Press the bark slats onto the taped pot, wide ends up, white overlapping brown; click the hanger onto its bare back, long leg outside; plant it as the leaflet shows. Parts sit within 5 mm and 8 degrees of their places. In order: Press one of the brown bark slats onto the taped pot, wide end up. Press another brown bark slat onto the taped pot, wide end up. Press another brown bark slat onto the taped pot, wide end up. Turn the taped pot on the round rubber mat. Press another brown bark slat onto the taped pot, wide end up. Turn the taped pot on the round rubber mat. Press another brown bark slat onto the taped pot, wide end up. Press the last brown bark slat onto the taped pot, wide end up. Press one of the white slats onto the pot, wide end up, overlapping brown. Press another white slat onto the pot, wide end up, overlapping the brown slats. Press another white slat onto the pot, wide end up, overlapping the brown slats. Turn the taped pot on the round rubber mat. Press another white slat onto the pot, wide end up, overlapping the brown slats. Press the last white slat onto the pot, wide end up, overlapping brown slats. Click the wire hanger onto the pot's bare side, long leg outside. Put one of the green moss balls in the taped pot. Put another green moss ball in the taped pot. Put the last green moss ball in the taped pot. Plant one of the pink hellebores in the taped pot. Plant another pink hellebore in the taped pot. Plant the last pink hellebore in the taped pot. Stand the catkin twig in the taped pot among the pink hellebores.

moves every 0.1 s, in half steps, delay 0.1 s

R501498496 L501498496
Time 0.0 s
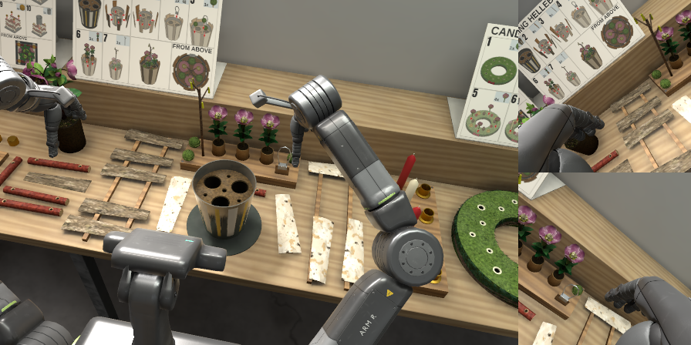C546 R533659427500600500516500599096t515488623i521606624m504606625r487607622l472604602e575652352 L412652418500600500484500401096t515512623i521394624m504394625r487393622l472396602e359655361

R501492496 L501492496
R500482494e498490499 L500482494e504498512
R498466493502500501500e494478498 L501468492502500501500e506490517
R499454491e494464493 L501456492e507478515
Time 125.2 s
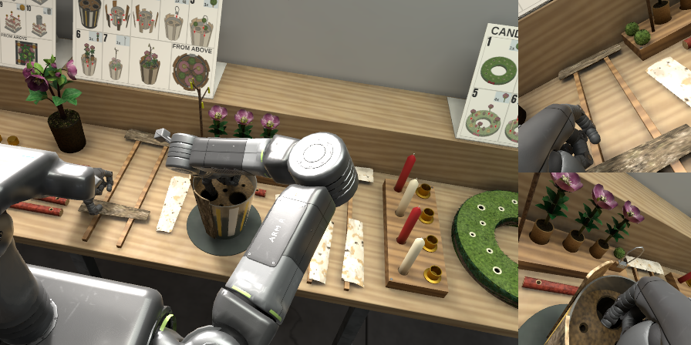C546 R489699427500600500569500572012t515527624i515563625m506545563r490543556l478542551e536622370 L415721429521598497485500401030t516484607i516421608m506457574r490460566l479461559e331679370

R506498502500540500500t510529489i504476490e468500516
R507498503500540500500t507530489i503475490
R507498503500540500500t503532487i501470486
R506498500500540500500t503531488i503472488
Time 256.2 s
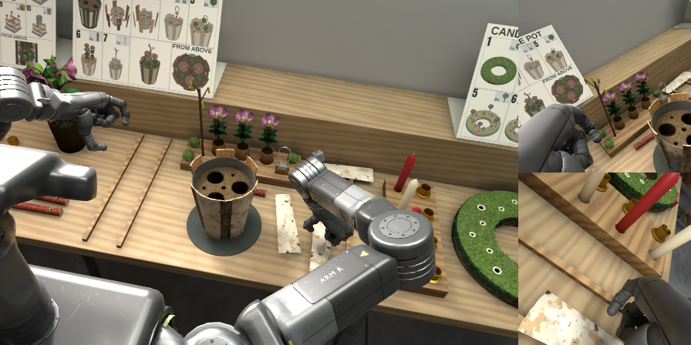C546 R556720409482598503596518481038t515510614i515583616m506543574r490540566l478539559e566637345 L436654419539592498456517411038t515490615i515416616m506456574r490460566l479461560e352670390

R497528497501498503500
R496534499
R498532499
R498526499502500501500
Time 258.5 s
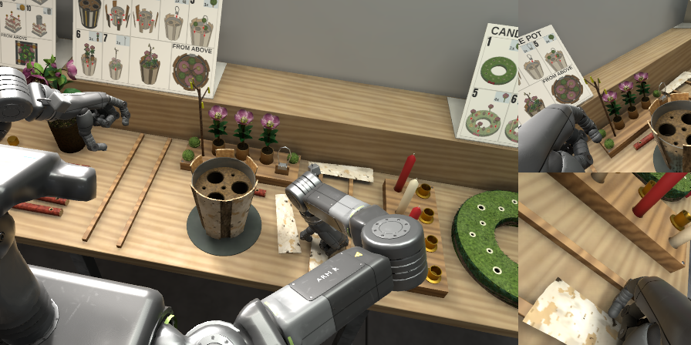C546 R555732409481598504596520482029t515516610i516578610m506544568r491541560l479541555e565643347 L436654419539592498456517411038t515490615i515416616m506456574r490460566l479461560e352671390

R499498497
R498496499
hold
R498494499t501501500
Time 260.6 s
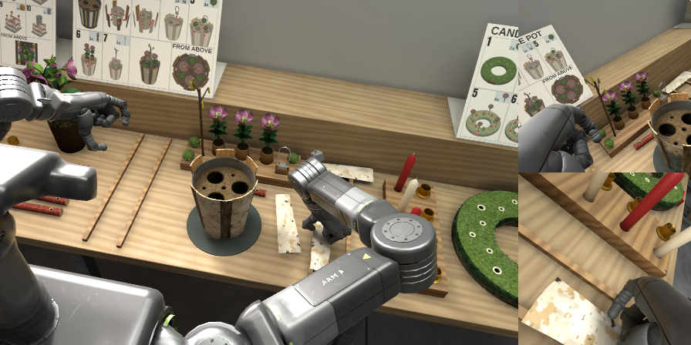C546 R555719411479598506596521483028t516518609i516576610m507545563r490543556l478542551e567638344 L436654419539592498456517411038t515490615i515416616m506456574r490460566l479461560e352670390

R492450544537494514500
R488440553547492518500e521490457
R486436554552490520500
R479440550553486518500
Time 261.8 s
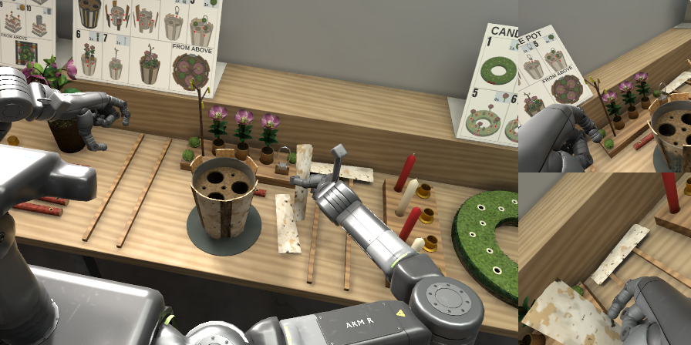C546 R539694433432543560573541555028t516518609i516576610m507545563r490543556l478542551e577644320 L436654419539592498456517411038t515490615i515416616m506456574r490460566l479461560e352670390

R457504494541460516500
R458508493539458515500e495514518
R458510493537456514500e491512535
R462508492535454515500
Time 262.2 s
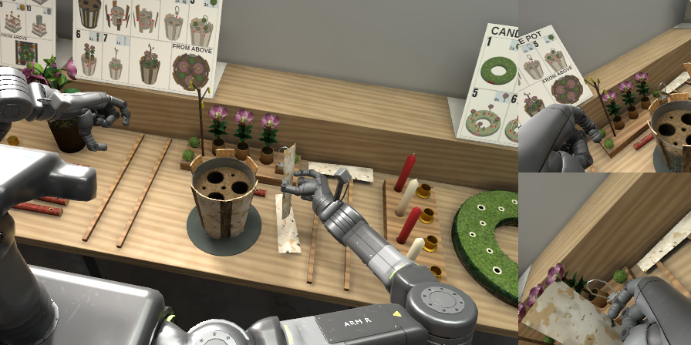C546 R530694432413519546550528582028t516518609i516576610m507545563r490543556l478542551e577648320 L436653419539592498457517411038t515490615i515416616m506456574r490460566l479461560e352670390

R465512491533452515500
R467510492529450513500
R469510492527450514500
R469514492523454513500
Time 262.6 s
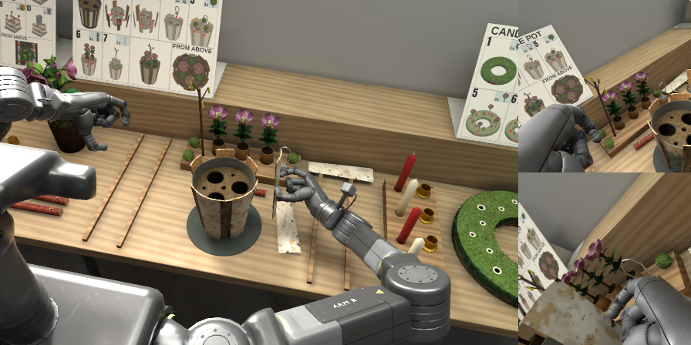C546 R523696430401503516517511598028t516518609i516576610m507545563r490543556l478542551e574651331 L436654419539592498457517411038t515490615i515416616m506456574r490460566l479461560e352670390

R471518493517464511500
R471518493511474506500
R472518494507486505500
R478514496503494503500
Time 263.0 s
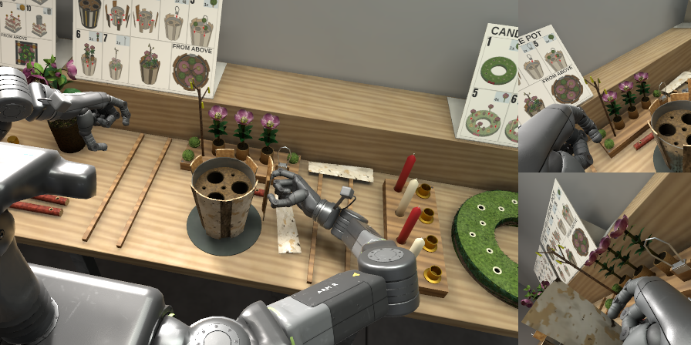C546 R518700428400496493493501600028t516518609i516576610m507545563r490543556l478542551e567659343 L436654419539592498456516411038t515490615i515416616m506456574r490460566l479461560e352670390

R484510498
R492504499
R496500499
hold
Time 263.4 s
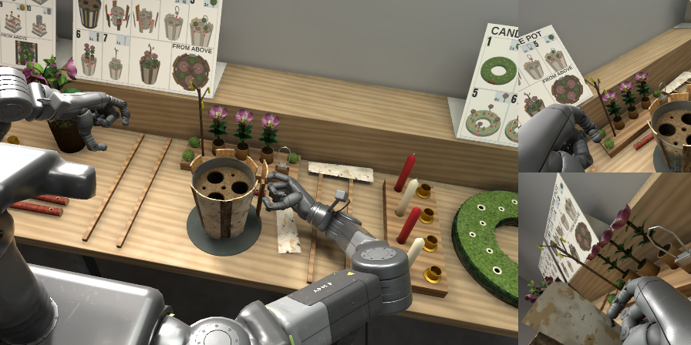C546 R515702427400495492492500600028t516518609i516576610m507545563r490543556l478542551e565661345 L436654419539592498456517411038t515490615i515416616m506456574r490460566l479461560e352670390

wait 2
R494500498
R491502496
R482502495
R480502497
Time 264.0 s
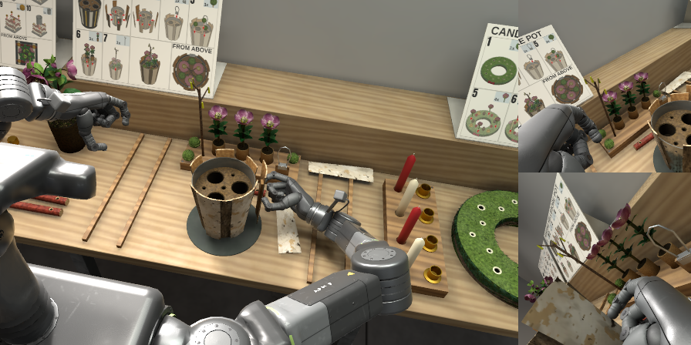C546 R514702427400495492492500600028t516518609i516576610m507545563r490543556l478542551e565661345 L436654419539592498457517411038t515490615i515416616m506456574r490460566l479461560e352670390

R478502496
R481502495
R484500496
R486500497
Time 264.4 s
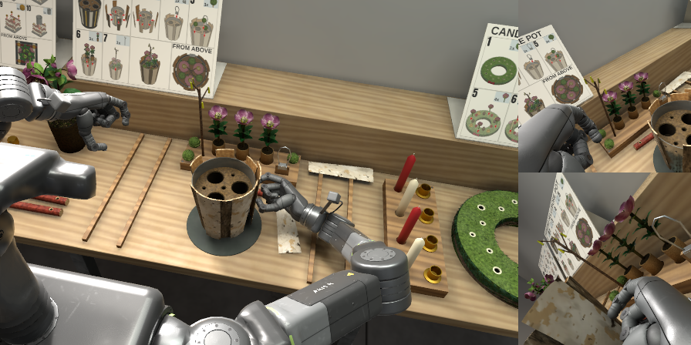C546 R511703427400495492492500600028t516518609i516576610m507545563r490543556l478542551e565662345 L436654419539592498456517411038t515490615i515416616m506456574r490460566l479461560e352670390

R488498498
hold
R488498498501500503500
R488498498500500506500
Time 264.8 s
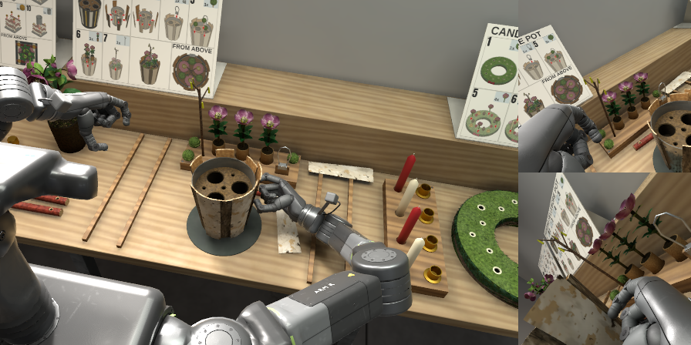C546 R510703427400495492492500600028t516517609i516576610m507545563r490543556l478542551e565662345 L436654419539592498456516412038t515490615i515416616m506456574r490460566l479461560e352670390

R491500496499498508500
R491500496499498508500
hold
hold
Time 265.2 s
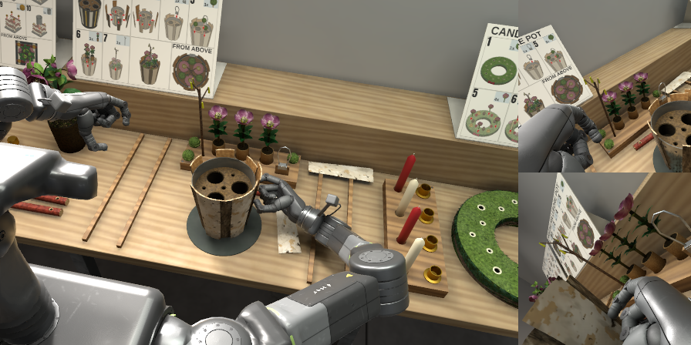C546 R510703427401490492492500600028t516517609i516576609m507545563r490543556l478542551e564664346 L436654419539592498456517412038t515490615i515416616m506456574r490460566l479461560e352670390

hold
R492498499t500503500i500497500
Rt500499500i500499500
R493496497t500500499
R493492497
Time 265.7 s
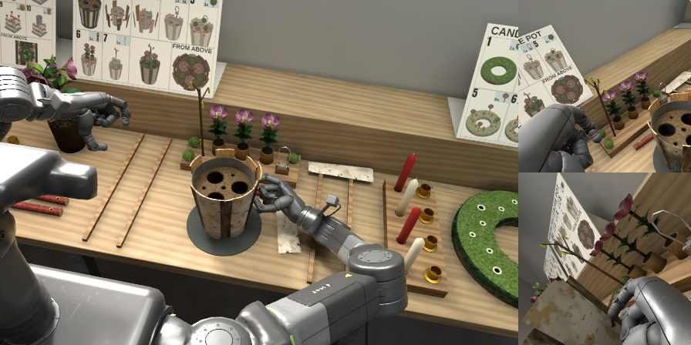C546 R510703427401489492492500600028t516517609i516576609m507545563r490543556l478542551e564664346 L436654419539592498456517411038t515490615i515416616m506456574r490460566l479461560e352670390

R494490498t500501500
R495488496
hold
hold
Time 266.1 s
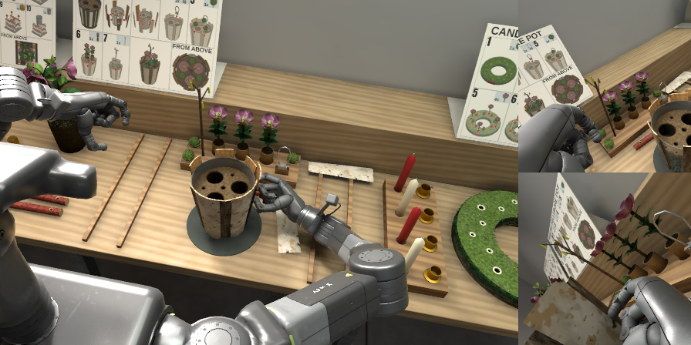C546 R509702427401489492492500600029t516517608i516576609m507545563r490543556l478542551e564663345 L436654419539592498457516411038t515490615i515416616m506456574r490460566l479461560e352670390

R496496499i500499499
Rt501502500
hold
hold
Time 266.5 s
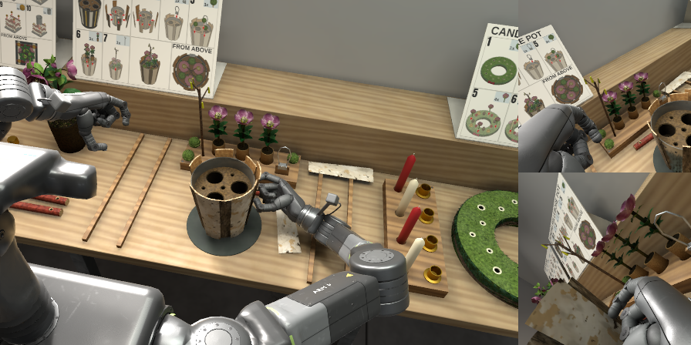C546 R509702427401489492492500600029t515517608i516577609m507545563r490543556l478542551e564663345 L436654419539592498456517411038t515490615i515416616m506456574r490460566l479461560e352670390

Rt500497507i500502507
Rt500497508i500502508
Rt499496507i499503508
Rt499498503i500501504
R494498498t498499501
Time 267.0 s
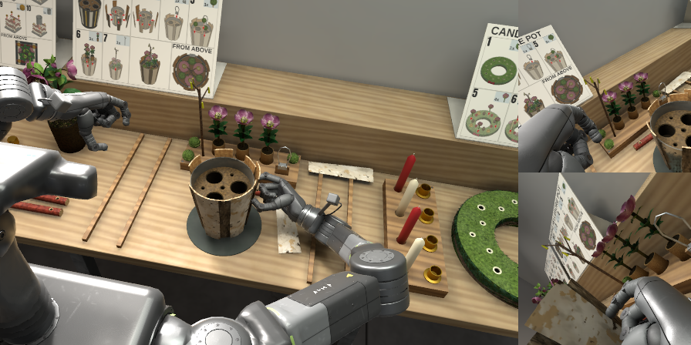C546 R510702427401489492492500600033t516514616i515580617m507545563r490543556l478542551e564663345 L436654419539592498456517412038t515490615i515416616m506456574r490460566l479461560e352670390

hold
R496498499
R499498497t500500499i500499499
R501498498
R505498498i500498498
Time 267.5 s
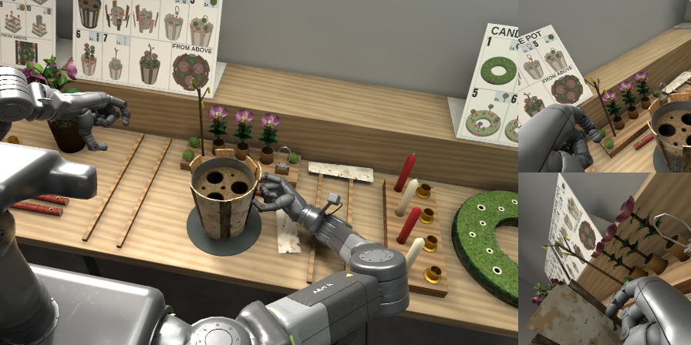C546 R510702427401489492492500600035t514513616i515581617m507545563r490543556l478542551e564663345 L436654419539592498456516411038t515490615i515416616m506456574r490460566l479461560e352670390

R518494498i500498498
R534490500t501500499i500500498m500500501r500499501l500500501
R546478503t500498499i500502499m500499505r500498503l501498503
R551462502i500503500m500500506r500496505l501497504
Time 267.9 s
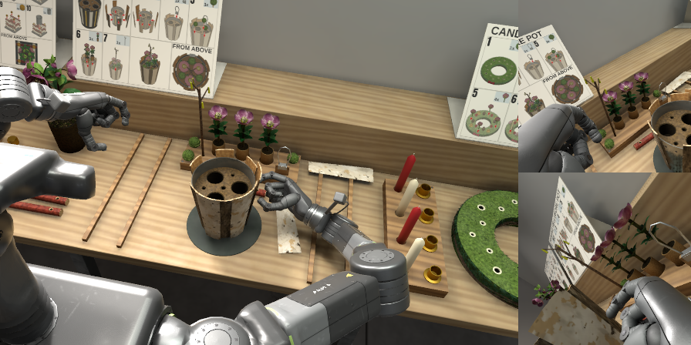C546 R515701427401489492491500600034t515513615i515579615m507545564r490543556l478542551e564663345 L436654419539592498457517411038t515490615i515416616m506456574r490460566l479461560e352670390

R549440501t500497500i500503500m500500506r500498506l500499503
R541420499m500500506l500500502
R530402494m500499505l500500502e524444475
R519394490r500500502e525440467
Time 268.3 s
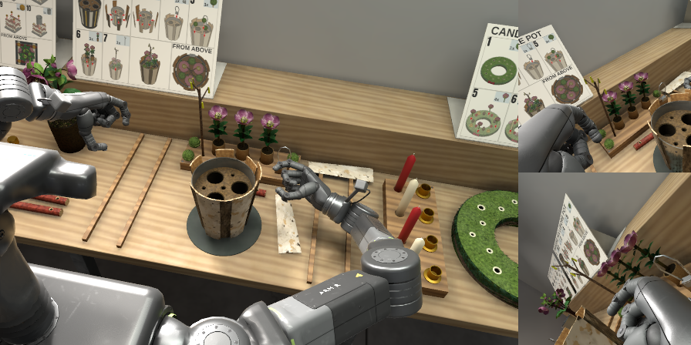C546 R524688428401489492492500600038t515511614i515583615m507544572r490540563l478540555e567657342 L436654419539592498456517411038t515490615i515416616m506456574r490460566l479461560e352670390

R507394488r500500502l500500502e523446462
R501398485502500501500r500500502l501500502e519450462
R497416486r500500502
R495440490l501500502
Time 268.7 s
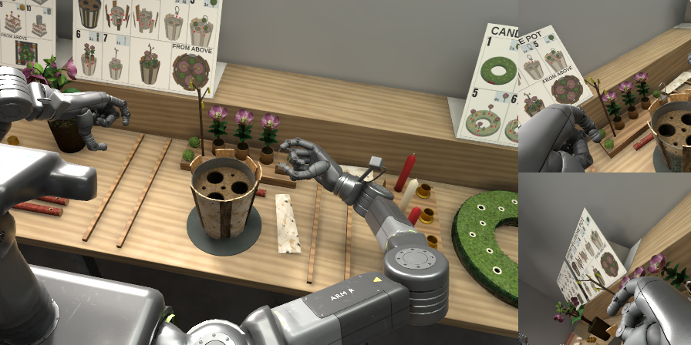C546 R526668425401489492492500600038t515510614i515583615m506543574r490540565l478539558e572646335 L436653419539592498456517412038t515490615i515416616m506456574r490460566l479461560e352670390

R496464494
hold
R499494497
hold
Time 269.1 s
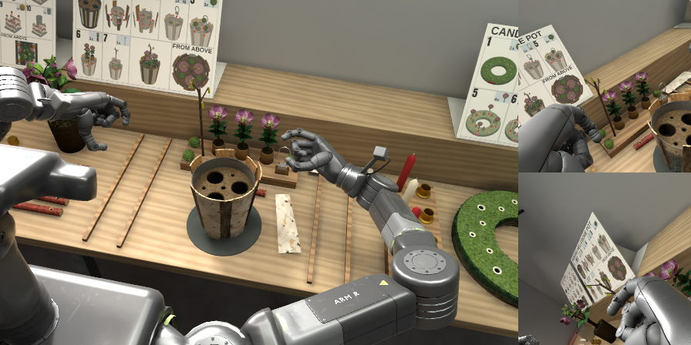C546 R526662424401489492492500600038t515510614i515583615m506543574r490540566l479540559e573642332 L436654419539592498456516411038t515490615i515416616m506456574r490460566l479461560e352670390

hold
hold
B501494500
B502482500
B503469500
